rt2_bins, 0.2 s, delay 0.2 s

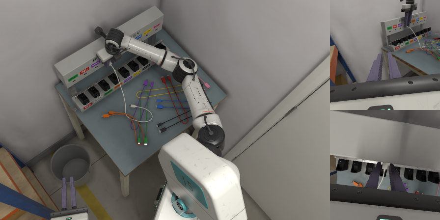R 574 -513 954, 18 -10 -98, -49 -87 0, 26. L 496 43 966, 51 -84 -17, -86 -51 -3, 16. Base. Camera 185 185 2254, 5 -40 -91, -93 -35 10

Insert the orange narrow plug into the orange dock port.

0 125 130 135 128 128 129 204 128 128 128 128 128 128 222 128 128 128
